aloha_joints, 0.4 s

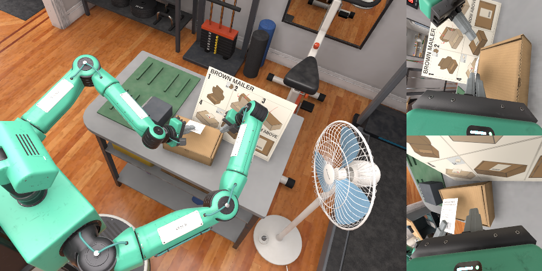R joints 85 22 -65 50 -78 101 10, 750 -158 153, -18 47 -86, 31 -80 -51, 0. L joints 101 14 -104 108 -147 78 23, 652 -61 161, 87 -13 -47, -49 -17 -86, 0. Torso joints 517. Base. Camera 107 -532 1192, 45 33 -83, 68 -73 7
[1.762, 0.242, -1.812, 1.881, -2.565, 1.362, 0.399, 0.00, 1.480, 0.392, -1.130, 0.876, -1.364, 1.754, 0.168, 0.00, 0.517, 0.000, 0.000, 0.000]

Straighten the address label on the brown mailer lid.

[1.745, 0.229, -1.853, 1.854, -2.693, 1.305, 0.436, 0.00, 1.483, 0.349, -1.137, 0.815, -1.375, 1.742, 0.147, 0.00, 0.517, 0.000, 0.000, 0.000]
